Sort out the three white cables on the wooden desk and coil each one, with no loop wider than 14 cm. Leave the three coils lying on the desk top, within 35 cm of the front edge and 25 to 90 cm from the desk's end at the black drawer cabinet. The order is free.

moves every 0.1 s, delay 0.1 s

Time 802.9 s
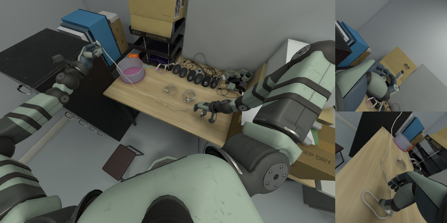C561 R550658334494600494420499560040t513513604i517566605m503566605r490566602e588545312 L429572369591479537538500407000t514468591i516458592m505462553r492464547e385573260

R502502499500443500500
R502504499499443500500
R501506498499444500500
R501507498500444501500
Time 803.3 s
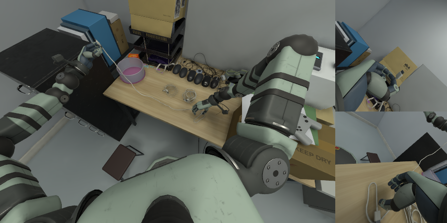C561 R551659334501600492402499480040t513513604i517566605m503566605r490566602e573549322 L430572369591479537537500407000t514468591i516458592m505462553r492464547e385573260

R501509498500446500500
R501510499500451500500 L500499498
R500509499500462500500
R501507499500475500500
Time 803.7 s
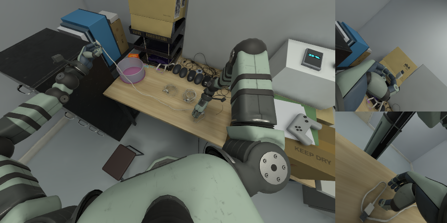C561 R552663334506600494443499418040t513513604i517566605m503566605r490566602e553556328 L430572369591479537537500407000t514468591i516458592m505462553r492464547e385573259

R501503498500487500500 L501499498
hold
hold
hold
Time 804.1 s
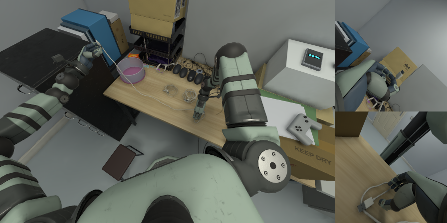C561 R552664334507600495458499409040t513513604i517566605m503566605r490566602e549557328 L430572369591479537537500407000t514468591i516458592m505462553r492464547e385573259

hold
hold
hold
L500499499
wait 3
R500502498500497500500
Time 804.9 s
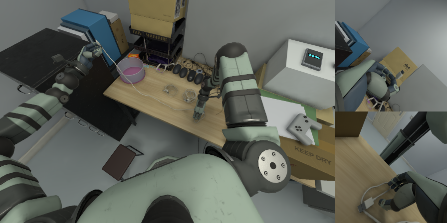C561 R552664334507600495457499410040t513513604i517566605m503566605r490566602e549557328 L430572369591479537537500407000t514468591i516458592m505462553r492464547e385573259

R499504498500494500500
R499504498500495500500
R500504498500497500500
R500505498 L500499498
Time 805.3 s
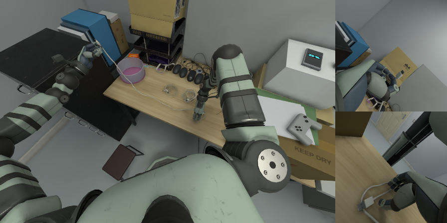C561 R552666334507600495463499407040t513513604i517566605m503566605r490566602e546559329 L430572369591479537537500407000t514468591i516458592m505462553r492464547e385573259

R500506499
R500505499
R501504499500501500500 L501500499
R500502499500509500500
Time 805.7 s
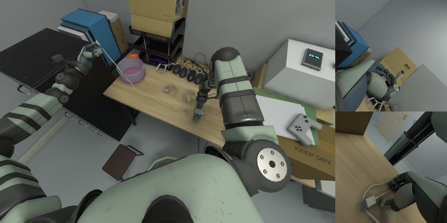C561 R552669334507600495463498407040t513513604i517566605m503566605r490566602e546562329 L430572369591479537537500407000t514468591i516458592m505462553r492464547e385573259

R500500498500519500500 L501501499
R499499498501528500500 L501501498
R499499498500534500500 L501502498
R499499498500539500500 L501502498
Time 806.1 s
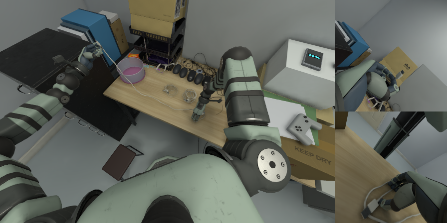C561 R551669333505600493431499427040t512513604i517566605m503565605r490566602e559560328 L430573369591479537537500407000t514468591i516458592m505462553r492464547e385573259

R499499498500542500500 L501502499
R498499498500544500500e544494486 L501502499
R498499498500544500500 L501503498
R498499498500544500500 L501504498
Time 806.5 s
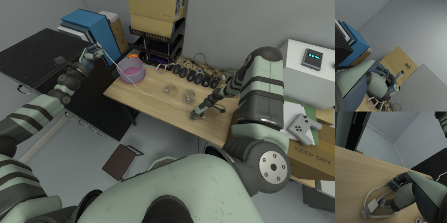C561 R550669332501600491403499476040t512513604i517566605m503565605r490566602e572558324 L430574369591479537537500407000t514468591i516458592m505462553r492464547e385574260

R498499499500544500500 L501504498
R498499499500545500500 L501505499
R499499499500545500500 L501507499
R499499500501544500500 L501509498500501499500
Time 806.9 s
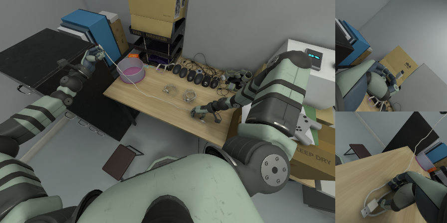C561 R549670332495600492412499548040t512513604i517566605m503565605r490566602e589557315 L430577369591479537537500407000t514468591i516458592m505462553r492464547e385576260

R499499500501544499500 L501511498
R499499500500544499500e514510491 L501512498
R499499500500544500500 L501512498501501500500
R500499500500540500500 L502510498
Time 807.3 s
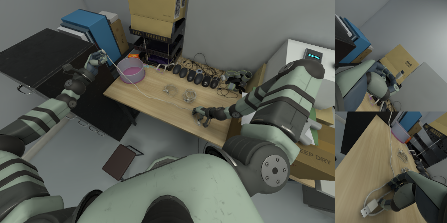C561 R548670333491600497460499592040t512513604i517566605m503565605r490566602e596561311 L431582368591478535536500407000t514468591i516458592m505462553r492464547e386579261

R501499500500536499500 L502509499
R500500500500529499500 L501508499500500499500
R500500500501522500500e488504510 L501507499
R500500499501517500500 L501504498
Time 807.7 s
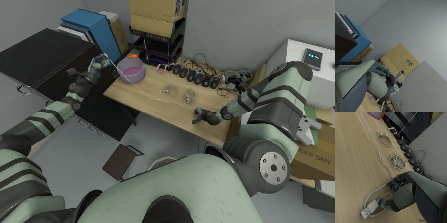C561 R548670333492600501500499600040t512513604i517566605m503565605r490566602e593563314 L432586368591477535536500407000t514468591i516458592m505462553r492464547e387581262

R501500499500515500500 L501503498
R500499499500513500500 L501503498
R500500499500512500500 L501504498
R501500499500512500500 L501504499500501499500
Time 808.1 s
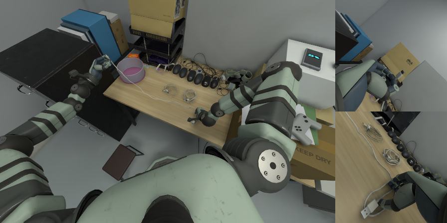C561 R548670333492600503523499597040t512513604i517566605m503565605r490566602e588566318 L432588368591477535536500407000t514468591i516458592m505462553r492464547e388582262

R502500500500512500500 L501504499
R501500500499511500500 L501504498
R501500499499512500500 L501505498
R501501499500513500500 L501506498
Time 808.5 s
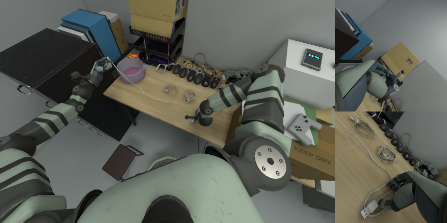C561 R548669334492600504537499593040t512513604i517566605m503565605r490566602e584570320 L432590368591476534535499406000t514468591i516458592m505462553r492464547e388583262

R501501499500515499500e465508516 L502507499501501500500
R501501499499518499500r499499499e456501516 L502509498e505511503
R501501499499523500500e450495515 L502511498e504513501
R502501499499532500500e448489511 L503516498500500499500
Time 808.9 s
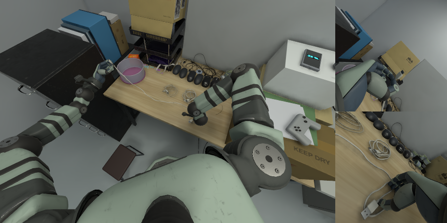C561 R548669334494600506562499579040t512513604i517566605m504565605r490567602e564572328 L433595368591476533534500406000t514468591i516458592m505462553r492464547e390587263

R503501498499538499500r499498500e449487507 L504514498501501499500
R502501498500527499500 L503510498500501499500
R502500498r500498501
hold
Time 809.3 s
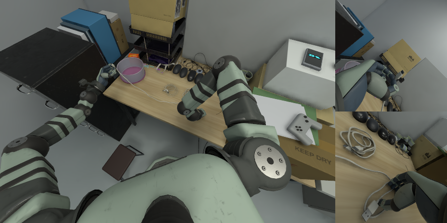C561 R549669334497600508586498551040t512513604i517566605m504565605r489567601e552569329 L434599368591474532533500406000t514468591i516458592m505462553r492464547e392590264

Rm500501501
L501499499
hold
hold
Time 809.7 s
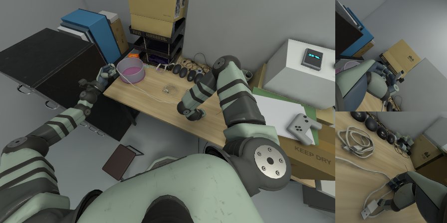C561 R549669334497600508586498551040t512513604i517566605m504565606r490565602e551569330 L434599368591474532533500406000t514468591i516458592m505462553r492464547e391590264

Rm499501500r499500500
R501501499500510501500e491495500 L502504499
R502501499499528501500e476487499 L503513499501501500500
R502501500499540500500m500501500e475485499 L504519498501501499500
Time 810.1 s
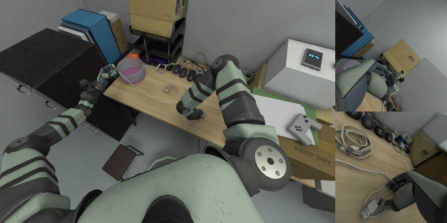C561 R549669334498600508591498541040t512513604i517566605m503566605r490566602e549568330 L434600368591474532533500406000t514468591i516458592m505462553r492464547e391591264

R501501500499544500500 L504521498500501499500
R502501499500545501500e494498499 L504518498500501499500
R503501498500545500500 L505518498
R502500498500545500500 L504516498501501499500
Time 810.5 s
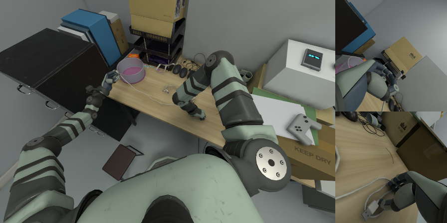C561 R550669334504600508595498470041t512513604i517566605m503566605r489566602e543564329 L436609367591473530531500405000t514468591i516458592m505462553r492464547e396598266

R502500499500545501500 L504515498
R502500499500545501500 L504515498500501499500
R502500499500545501500 L504515498
R501500499500545500500t501500500r500499500 L503515498
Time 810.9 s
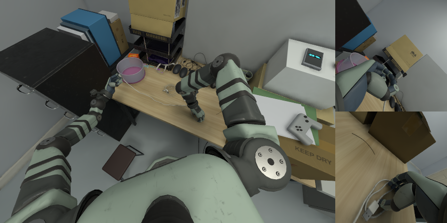C561 R551669334508600504556499417040t512513604i517566605m503566605r489566602e552568329 L437616367591471529530500405000t514468591i516458592m505462553r492464547e401604267

R501500498500545500500 L503514498500501499500
R501499498500544500500t501500501r501499500 L503515498
R501499498500544500500 L504515498501501499500
R500499498500543500500 L503513498
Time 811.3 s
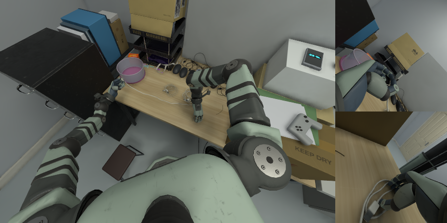C561 R551669333509600498494499400040t512513605i517566605m503566605r490566602e566572327 L438623367591470528529500404000t514468591i516458592m505462553r492464547e407609268

R500499498500539500500t501500500r500501500 L503513498
R500499498501535500500 L502511498500501500500
R499499498501531500500e536513482 L502510497500501499500
R500499498500522501500 L502508497
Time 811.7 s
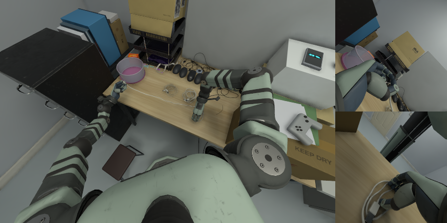C561 R551669332507600495449499414040t512514605i517566605m503566605r490566602e579575322 L439628367592470526528500404000t514468591i516458592m505462553r492464547e412613269

R501499499500510500500
Rt501499500
R498499499500500500500
hold
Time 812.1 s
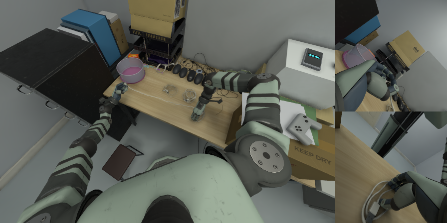C561 R551669333506600494437499422040t513514605i517566605m503566605r490566602e586578318 L439630367591469526528500404000t514468591i516458592m505462553r492464547e415615270

R500500498t501498500
Rm500499500
L500497497
hold
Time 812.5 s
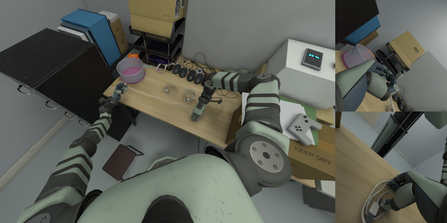C561 R551669332506600493437499422040t513513605i517566605m503565605r490566602e586578318 L439630366591469527528500404000t514468591i516458592m505462553r492464547e415615269

hold
Rm501500500
R500499499
Rt501499499
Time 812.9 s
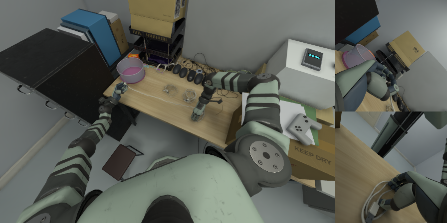C561 R551669332506600493437499422040t513513605i517566605m504565605r490566602e586578318 L439630366591469526528500404000t514468591i516458592m505462553r492464547e415615269

Rm500501500
R500499499500499500500 L500499497
R500499499500493500500 L504500495
R499499499500486500500t500500501 L509501494
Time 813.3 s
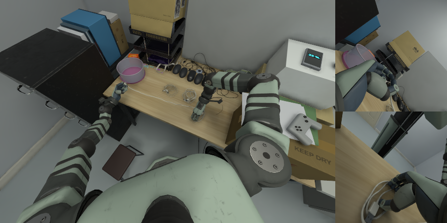C561 R551669332506600493438498421041t513512604i517566605m504566605r490566602e586578318 L439630366591469526528500404000t514468591i516458592m505462553r492464547e414615269

R499499499500483500500 L510501493
R500499500501482500500 L511502493
R500498499501481500500 L511502493
R500496499500481500500 L511502493
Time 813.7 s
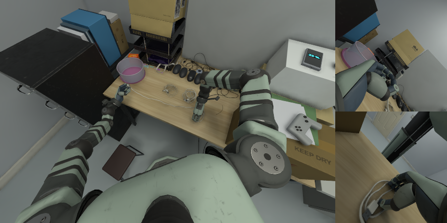C561 R551669333507600496460499408041t513512605i517566605m504566605r490566602e579577322 L444631364591469527528500404000t514468591i516458592m505462553r492464547e412615268

R500494499500483499500 L506501494
R500492499500485499500t499501500e480487507 L502500497
R499489499500487500500e482482506
R499485499500488500500
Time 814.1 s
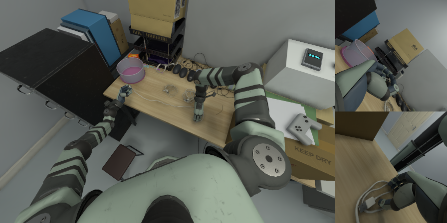C561 R551666333508600498486499401041t513513605i517566605m504566605r490566602e569571326 L446632363591469527528500404000t514468591i516458592m505462553r492464547e412615267

R500481498500490500500
R501480499500492500500e492482501
R501487499500495500500
L500498498
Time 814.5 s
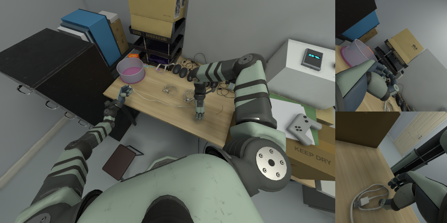C561 R551659333508600499498499400040t512513605i517566605m504566605r490566602e567564327 L446632363591469527528500404000t514468591i516458592m505462553r492464547e411615267

hold
hold
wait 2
R499499498
L500500499
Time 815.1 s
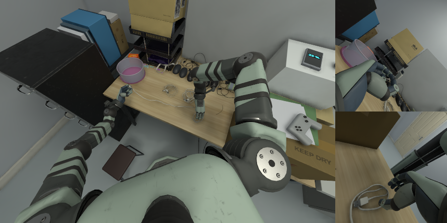C561 R551659333508600498498499400040t512513605i517566605m504566605r490566602e567564327 L446632363591469527528500404000t514468591i516458592m505462553r492464547e411615267

hold
R499499499
hold
hold
R500499499500487500500t500503500i500497500m500497500r500497500
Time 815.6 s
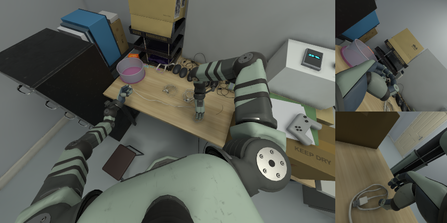C561 R551659333508600498498499400040t512513605i517566605m504566605r490566602e567564327 L446632363591469527528500404000t514468591i516458592m505462553r492464547e412615267

R500499499500472500500t500504499i500498500m500499500r500496500e469488506
R499498500501461500500t501513498i500494499m500497499
R499497500501456500500t500501500i500498500m500498500
R499498499500450500500t500505500i500496500
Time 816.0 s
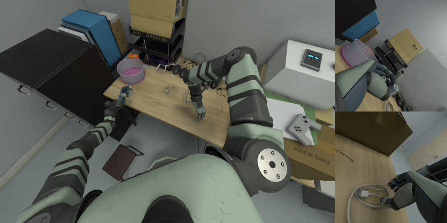C561 R551659333508600502540499409030t513520604i517562605m504564605r490563602e558560328 L446633363591469527528500404000t514468591i516458592m505462553r492464547e413616267

R499499500500446500500t500495501i500501501
R498499500501444500500 L500498498
R498499499501444500500
R498499499501444500500t500498500
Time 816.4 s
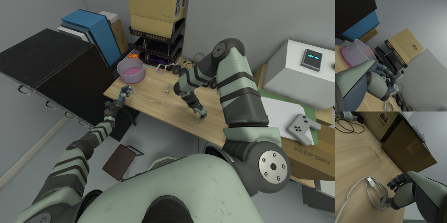C561 R550659334503600508597499476033t513517605i517562606m504562605r490563602e542553327 L446633363591469526528500404000t514468591i516458592m505462553r492464547e413616267

R498500499500445500500
R498500499500444500500
R498499499501445501500
R498499499501449502500
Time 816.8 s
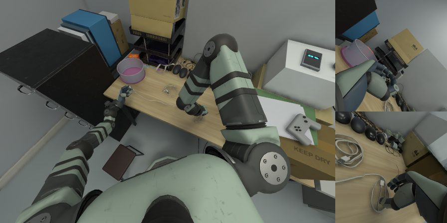C561 R549659334498600507588499547033t513516605i517562606m504562605r490563602e537550326 L446633363591469527528500404000t514468591i516458592m505462553r492464547e413616267

R499499498501455501500
R500499499501464501500e539496501
R500499500501473501500
R500498500501480500500
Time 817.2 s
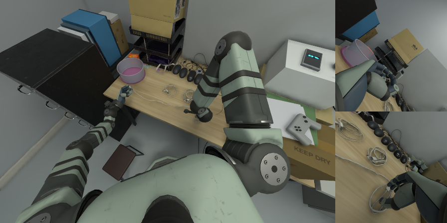C561 R549659334493600504545499589033t513516605i517562606m504562605r490563602e545549326 L446633363591469527528500404000t514468591i516458592m505462553r492464547e413616267

R500498499501483500500
R499499499501486500500
R500499499500488500500
R500499499500488500500
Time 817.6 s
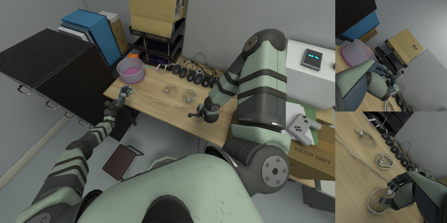C561 R548659334492600503523499597033t513516605i517562606m504562605r490563602e564546324 L446632363591469527528500404000t514468591i516458592m505462553r492464547e412616267

R499499499500488500500
R500499499500487500500
R500499499500484500500
R500499499500479500500
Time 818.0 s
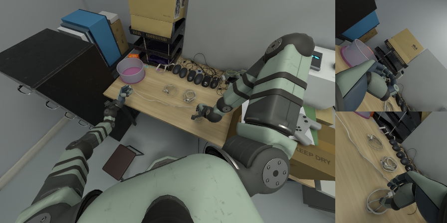C561 R548659333492600501502500600033t513516605i517562606m504562605r490563602e582547317 L446632363591469527528500404000t514468591i516458592m505462553r492464547e412616267

R500498499501473500500
R500498499501465500500
R500499499501457500500
R500500499500450500500
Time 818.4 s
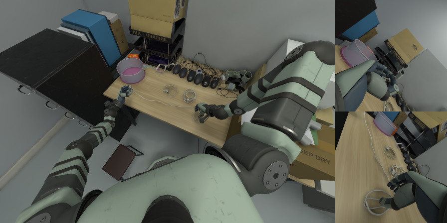C561 R548658333492600498461499592033t513516605i517562606m504562605r490563602e589547312 L446632363591469527528500404000t514468591i516458592m505462553r492464547e412616267

R500500498500445500500
R500500498500443500500
R500500497500444501500
R501500497500444501500
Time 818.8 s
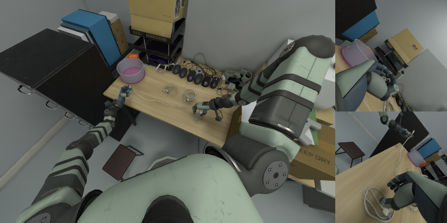C561 R549659333497600493404499526033t513516605i517562606m504562605r490563602e582546316 L446633363591469527528500404000t514468591i516458592m505462553r492464547e412616267

R501501498500443500500
R500503498499443500500
R500506498499444500500
R501508499500444500500
